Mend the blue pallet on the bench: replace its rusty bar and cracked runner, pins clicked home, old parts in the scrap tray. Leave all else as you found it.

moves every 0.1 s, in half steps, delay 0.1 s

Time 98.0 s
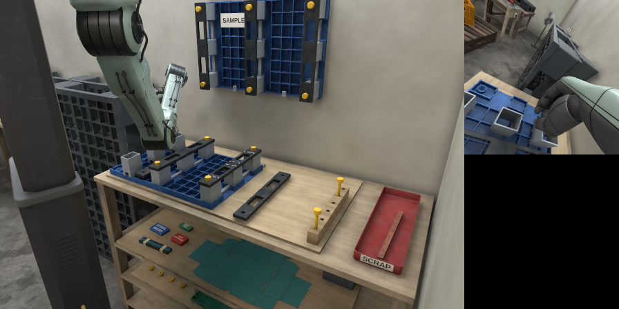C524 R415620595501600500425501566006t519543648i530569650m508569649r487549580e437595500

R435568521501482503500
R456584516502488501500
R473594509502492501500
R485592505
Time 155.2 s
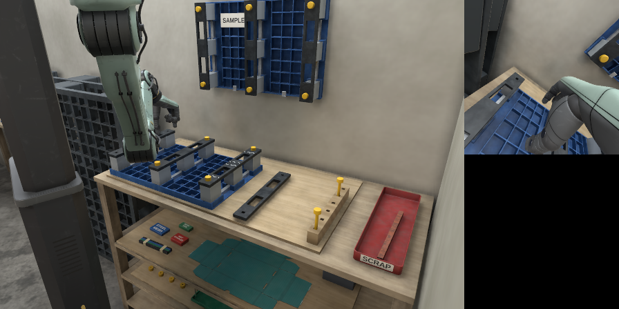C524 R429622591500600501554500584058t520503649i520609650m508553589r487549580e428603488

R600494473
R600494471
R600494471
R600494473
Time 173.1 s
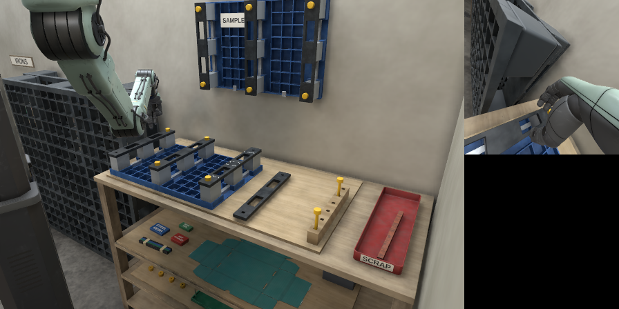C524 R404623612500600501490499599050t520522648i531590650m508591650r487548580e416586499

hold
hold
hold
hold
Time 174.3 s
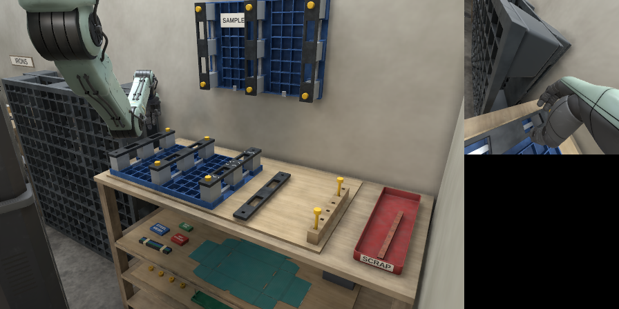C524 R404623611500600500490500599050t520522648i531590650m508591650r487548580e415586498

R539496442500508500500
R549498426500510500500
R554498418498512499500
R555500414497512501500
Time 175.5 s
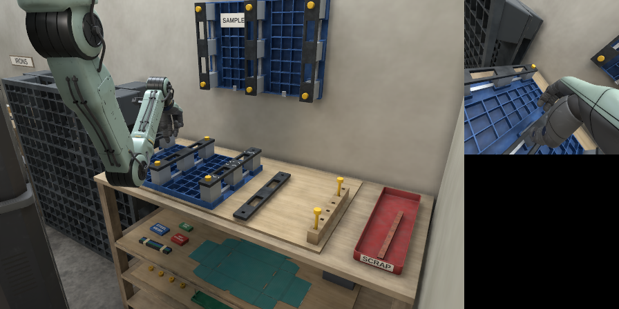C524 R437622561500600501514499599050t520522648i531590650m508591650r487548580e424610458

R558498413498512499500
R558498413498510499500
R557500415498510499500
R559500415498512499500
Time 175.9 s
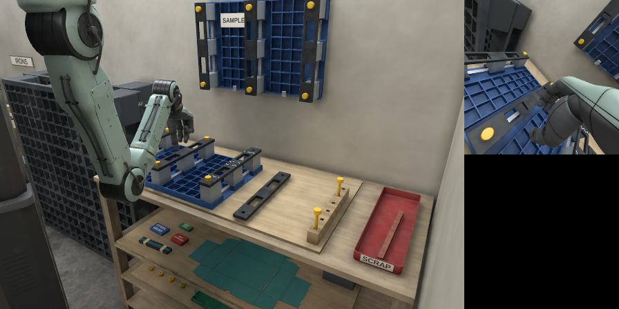C524 R450621542500600501522499598050t520522648i531590650m508591650r487548580e424614445

R559500415498512499500
R557498415498512499500
R557498415498512499500
R558500413496512499500
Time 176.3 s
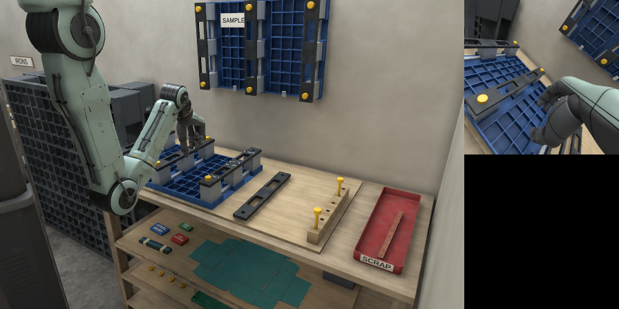C524 R463621523500600501531499595050t520522648i531590650m508591650r487548580e422615433

R556504416496512499500
R550518427498510499500
R541534441498508499500
R525542462
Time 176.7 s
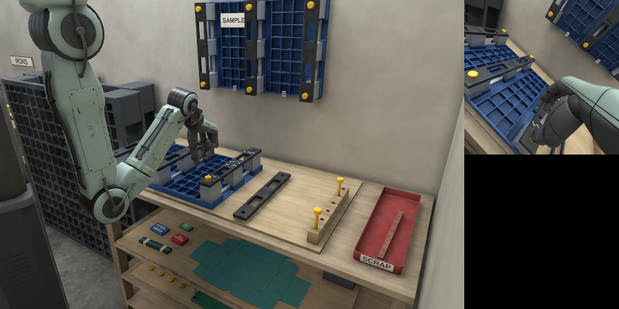C524 R474622505500600501538499592050t520522648i531590650m508591650r487548580e418615426

R510542485498502499500
R503528497
R502510501
hold
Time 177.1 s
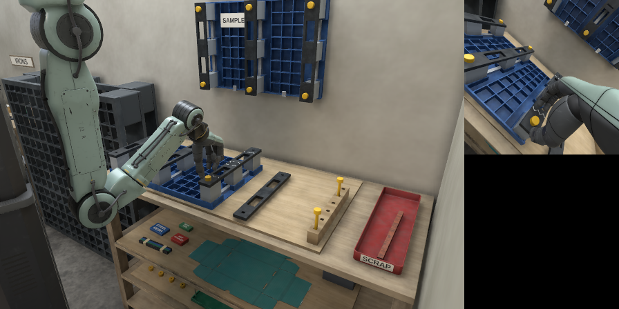C524 R478630500500600500541500591050t520522648i531590650m508591650r487548580e413615422

hold
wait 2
R498500499
R497500501
hold
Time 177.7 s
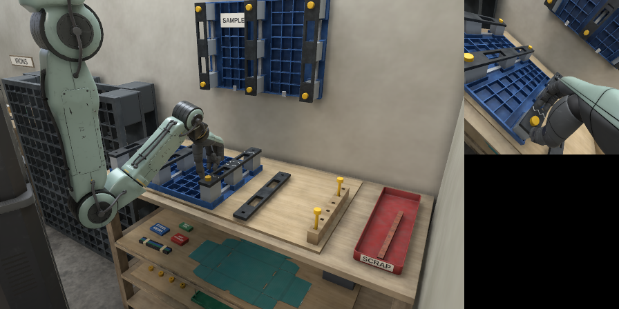C524 R478631500500600500541500591050t520522648i531590650m508591650r487548580e413615422

R500500500
hold
hold
R503512499t500503500i500497500m500496499
R503522497t500506500i500493500m500492499
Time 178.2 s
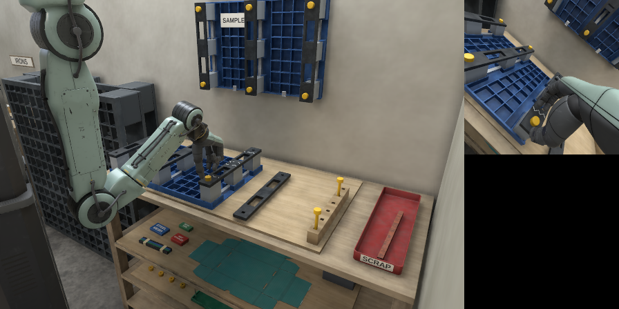C524 R478632500500600500541500591049t520522648i531590650m508590650r487548580e412615422

R503524499t500510501i500490500m500489500
R502520501t500510500i500489500m500489500
R500512500t500510500i500489500m500489500
R500506500t500510500i500489500m500489500
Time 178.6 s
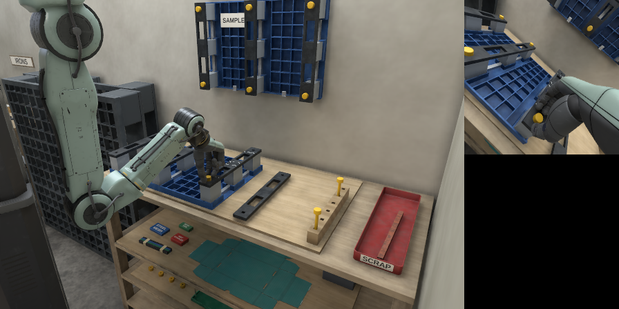C524 R478636500500600500541500591027t520532649i531579650m508578650r487548580e411615421

R500506500t500510500i500495500m500495500
R500508500t500499500i500497500m500499500
R500510500t501511496i499495498m499495497r500500498
Rt502523491i498488495m499488494r500500496
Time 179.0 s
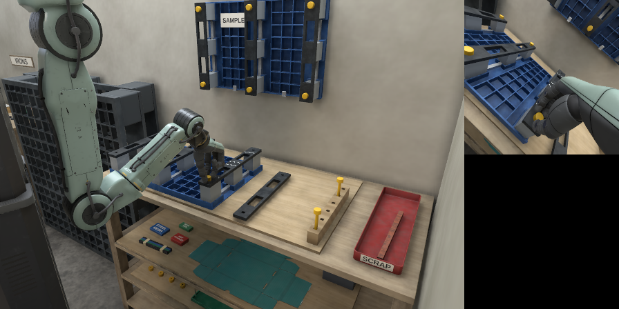C524 R478636500500600500541500591015t520537649i531571650m508572650r487548579e411615421

Rt503531488i498486494m499485493
Rt504532487i497485494m499485493r500500496
Rt504533486i497484494m499483492r500500497
R499506502t504534486r500500497
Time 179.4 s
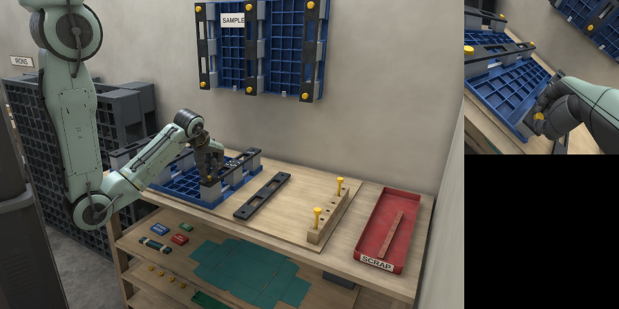C524 R478636500500600500541500591011t520540648i530569649m508570649r487549575e411615420

R499502502t504533486r500501497
R500494500t504531487m499484492r500501497
R500486500t503529489i497485495m499485493r500501497
R500478500t503527490i497486495r500501497
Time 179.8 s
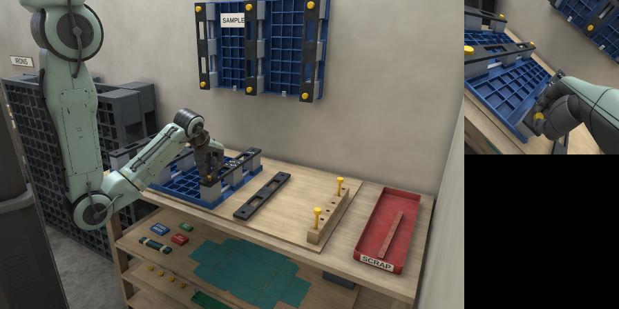C524 R478636500500600500541500591011t520540648i531570650m508570649r487550571e411615421

R500462500t503526490m499486493r500501497
R500450500t502524491i498487495m499487494r500501498
R500440500t502522492i498488495m500488494r500502499
R500428500t502521493m500489495
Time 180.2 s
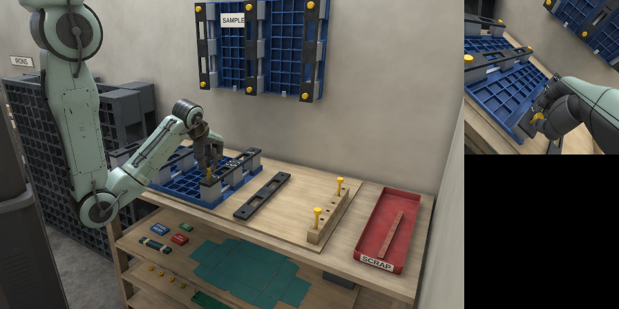C524 R478625500501600500541499591011t520540648i531570650m508570649r487551568e415615424

R500420500i498489496
R497420501
R486432510499498502500
R469450521499494502500t502523492m499488495
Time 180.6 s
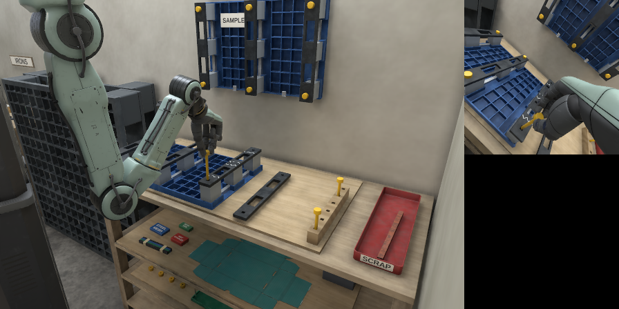C524 R478610500501600501541499591011t520539648i531570650m508570649r487552568e423615431

R444472537500488500500
R424488551500484500500
R413494557499484502500
R410496558502482501500
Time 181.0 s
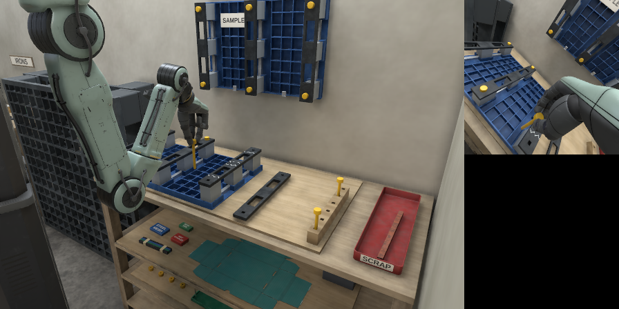C524 R464604509501600500532500595011t520539648i531570650m508570650r487552568e426615437

R409496560502482501500
R408496560502482501500
R409494560504482501500
R409496560503482503500
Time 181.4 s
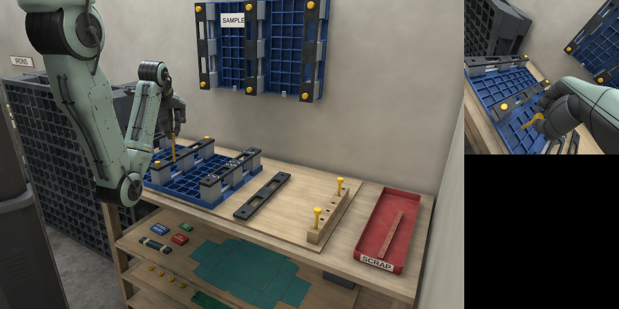C524 R444603523501600501519499598011t520539648i531570650m508570650r487552568e424614442

R409496562501482503500
R409496560502482501500
R408494560502480501500
R408494560501480503500
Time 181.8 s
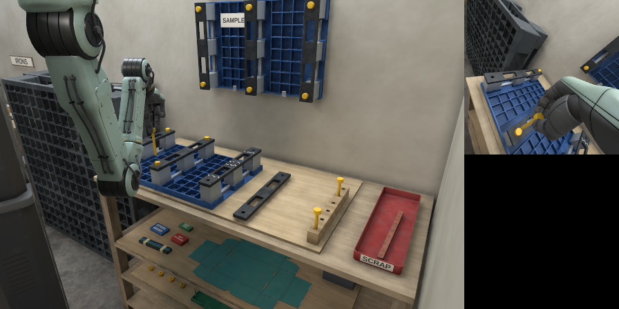C524 R423602536501600501505499600011t520539648i531570650m508570650r487552568e421613450

R409496560503482503500
R411496561504482501500
R409496560502482501500
R409494562501482503500
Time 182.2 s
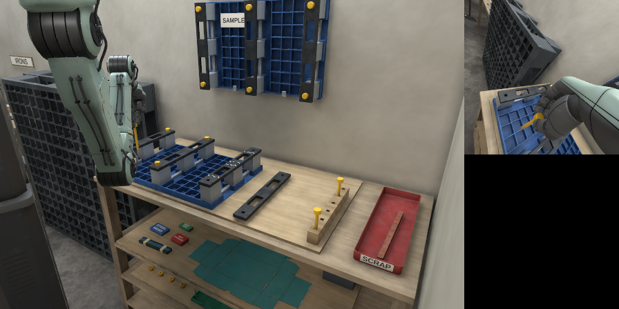C524 R403601549501600502491498600011t520539648i531570650m508570650r487552568e416609461

R409494562503482503500
R412498559504482501500
R421512552504484501500
R435528544503488503500
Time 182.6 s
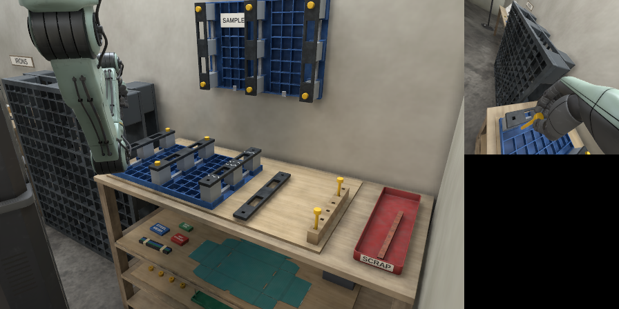C524 R381601564500600503476497597011t520539648i531570650m508570650r487552568e407604473

R462540529501492503500
R487544512
R497532503t501522492i498488495m500488494
R500512500
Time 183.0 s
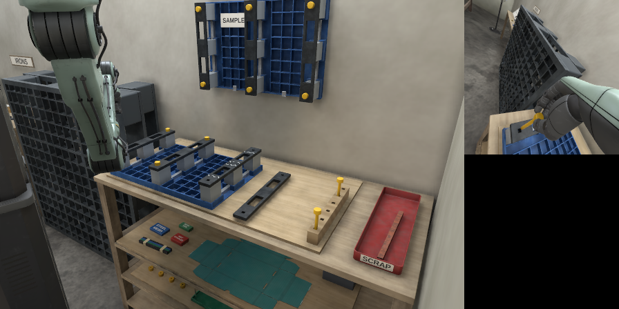C524 R375609567499600502473498596011t520539648i531570650m508570650r487552568e406604472

hold
hold
R502506501
R503512499498500499500
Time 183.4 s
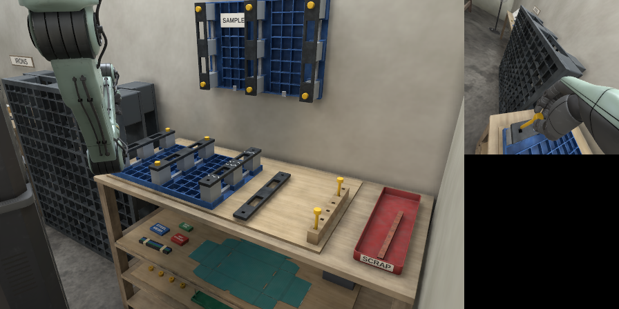C524 R375610567499600503473497596011t520539648i531569649m509570650r487552568e406605471

R503514499
R500512500
R500512500
R500512500
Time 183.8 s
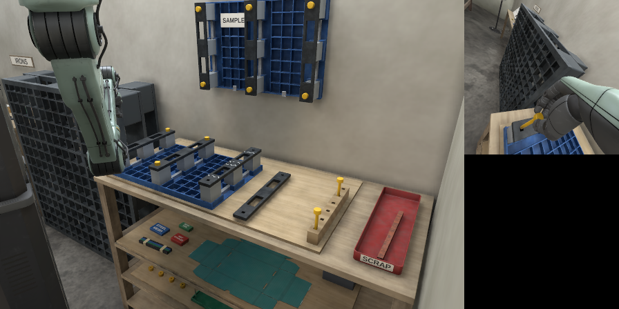C524 R375612567499600503473497596011t519539648i531569649m509570649r487552568e407605470

Rt502524492i497489496
hold
Rt502526491m499487494
hold
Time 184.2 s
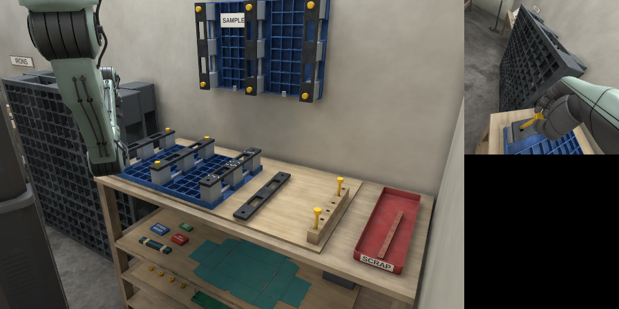C524 R375612567499600503473497596011t519539648i530569649m509570649r487552568e407605470

Rt502525491
R501506498
R500500500
R500492500
R500486500
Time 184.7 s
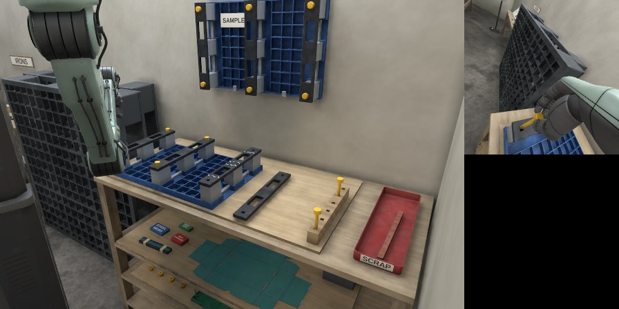C524 R375612567499600503473497596011t519539648i530569649m509570650r487552568e407605470

R500486500
hold
hold
R500500500
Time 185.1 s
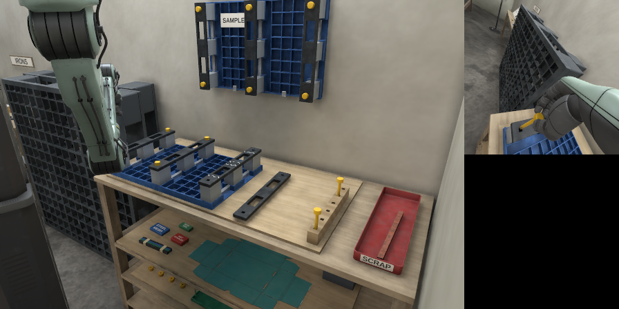C524 R375610567499600502473498596011t519539648i530569649m509570650r487552568e406604471

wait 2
R499500497500500496500
R499504497500500494500
R498508499
R500512500501500498500
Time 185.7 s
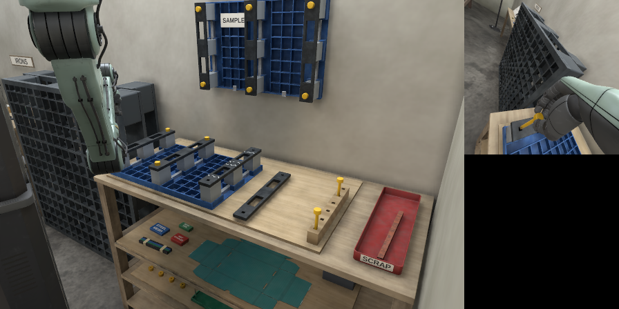C524 R375611567502600502473498596011t519539648i530569649m509570650r487552568e406604471

R502512501t502524492
R500512500
R500506500
hold
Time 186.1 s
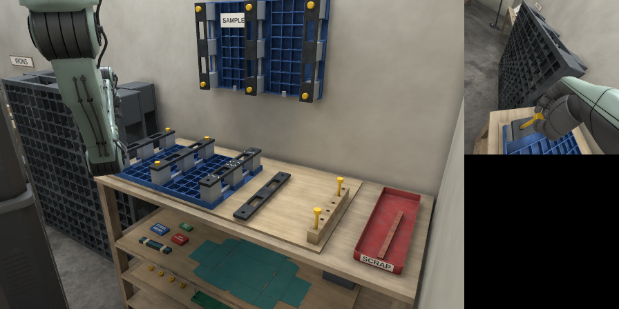C524 R375613567502600502473498596011t519539648i530569649m509570650r487552568e406605470

hold
R500512500
R500526500
R500546500
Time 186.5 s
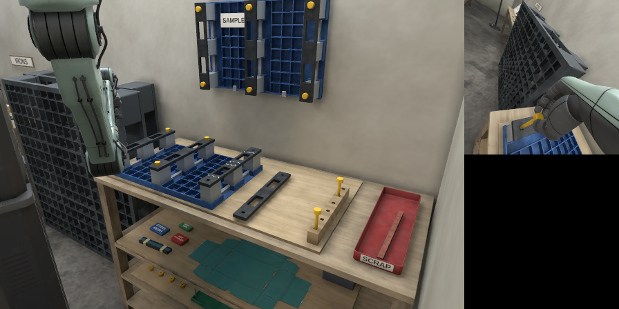C524 R375615567503600502473498596011t519539648i530569649m509570650r487552568e406606468

R500562500
R501564498
R501556498
R500542500
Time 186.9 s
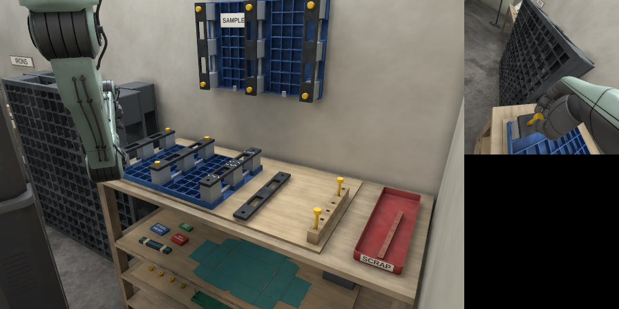C524 R375626567503600502473499596011t519539648i530569649m509570650r487552568e407608464

R500532500
R501524498
R501520498
R500514500
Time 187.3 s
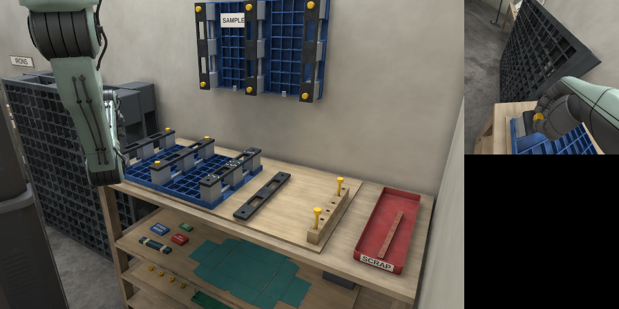C524 R375634567502600503473498596011t519539648i530569649m509570650r487552568e408609461

R500508500
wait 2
R500508500t501512497i499495498m499493497
R500510500t500499500i500499500m500499500
Ri500501500m500501500
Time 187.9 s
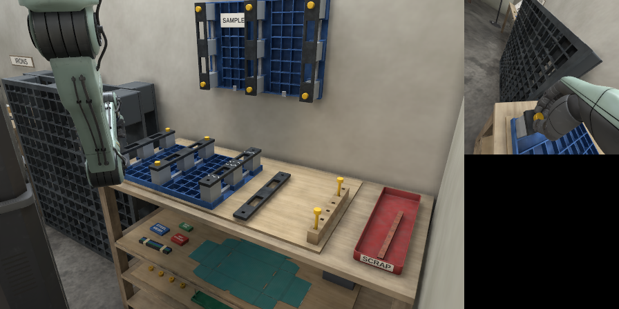C524 R375635567502600503473498596013t519538648i531569649m508570650r487552568e408609461

hold
Rt500500499i500501500m500501500
Ri500501500m500501500
R501500498t500496500i500506500m500506500r500500501
R501494498t500491501i500512500m500513500r500498505
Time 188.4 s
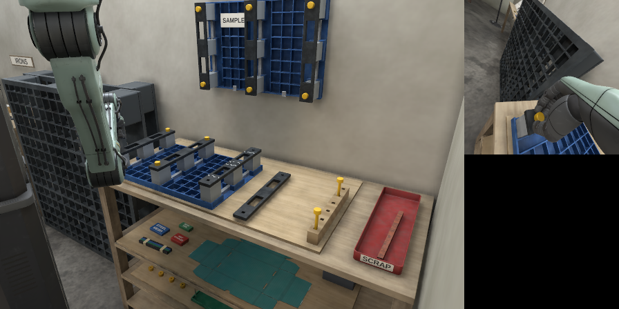C524 R375636567502600503473498596017t519536648i531571650m509572650r487552568e408609460

R500476500t500488501i500515500m500516500r500499506
R498460506t500489500i500513500m500513500r500499506
R491466535497500503500t500491500i500510500m500509500r500499506
R486486561494500504500t500495500r500498505
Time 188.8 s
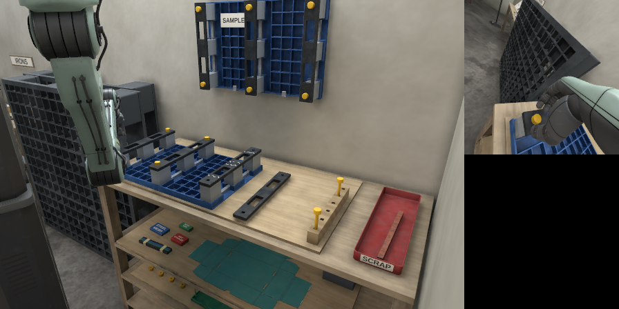C524 R375630568502600503473498596046t519524648i531588650m509589650r487551574e407607465

R489504547497500503500t500498500r500498504
R496516518499500502500
R501522498
R500524494
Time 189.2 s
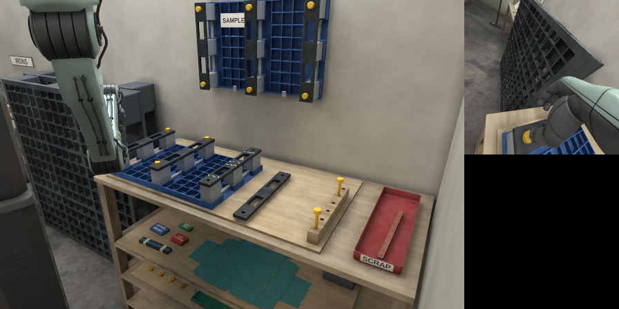C524 R373632577500600500473500596052t519521648i531592650m509592650r487548579e406605471

R501532496
R500536500t501499501
R500510500t501499501
R501488496
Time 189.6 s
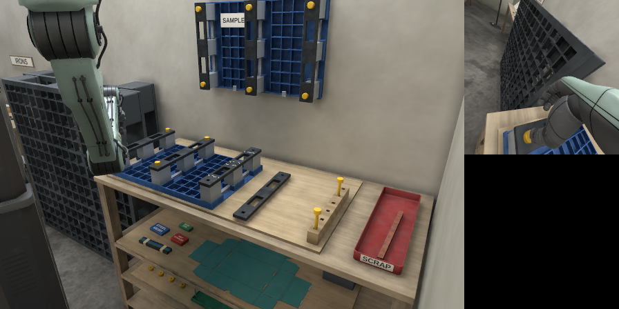C524 R373633576500600500473500596053t519520648i531592650m509592650r487548579e406604471

R501472498t501499501
R499464497
R499476497
R500490500
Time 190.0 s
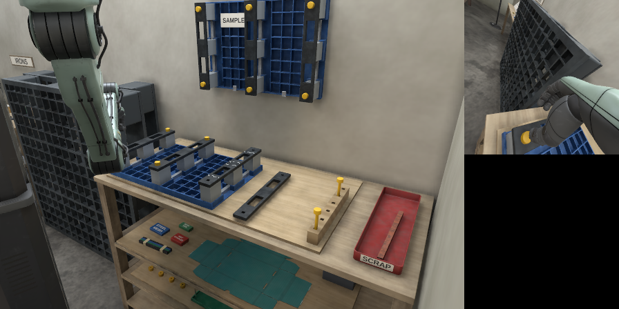C524 R373628576500600500473500596053t519520649i531592650m509592650r487548579e406604472

hold
Rt500500499
hold
hold
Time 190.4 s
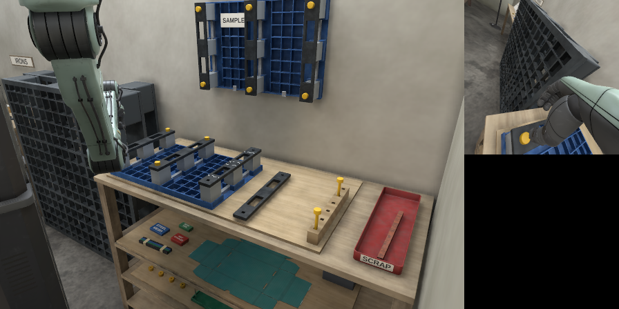C524 R373627576500600500473500596052t520520649i531592650m509592650r487548579e406604472

hold
Rt500497501i499505501m499495498
Rt500487502i496516502m498476485
Rt500477501i493522501m498467466
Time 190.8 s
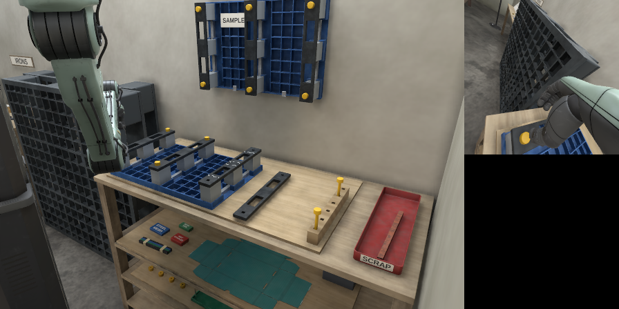C524 R373627576500600500473500596053t519520648i531593650m508591649r487548579e406604472

Rt500475499i493526498m500468450
Rt500479497i493518496m501485458
Rm501494480
Rm501498492
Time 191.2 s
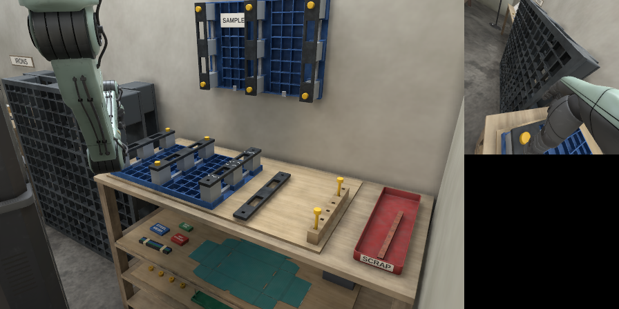C524 R373627576500600500473500596079t519490648i521623649m507553595r487548579e406604472

Rm500500496
hold
R501494498t500507501i499498500
R503480499t500510503i499496501m500500499
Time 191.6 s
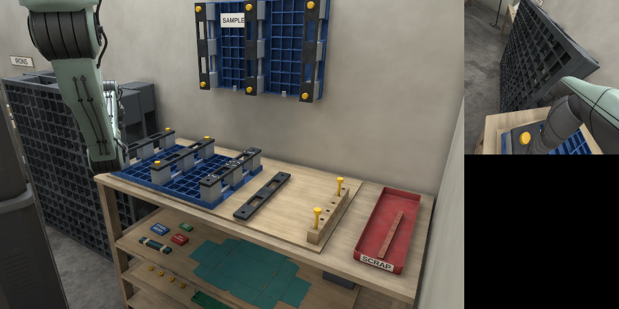C524 R373627576500600500473500596080t519487647i520620650m508552590r487548579e406604472

R512466496500502500500t500505501i500502499
R529454490501506498500t500504501i500504499
R554460481502510494500t500509501i500496501m500500498r500500498
R578482473501516492500t500517502i500487502m500500496r500500496
